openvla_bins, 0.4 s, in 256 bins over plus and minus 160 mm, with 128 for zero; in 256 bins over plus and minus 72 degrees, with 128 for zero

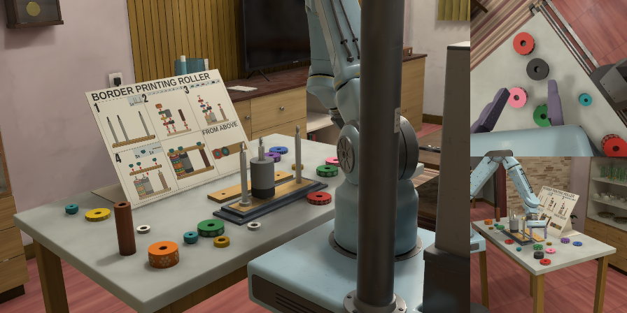R 339 -55 1408, 59 70 39, 29 26 -92, 66. Base. Camera 489, -5 -95 -30

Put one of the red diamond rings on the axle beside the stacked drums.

178 143 166 128 128 128 235 128 128 128
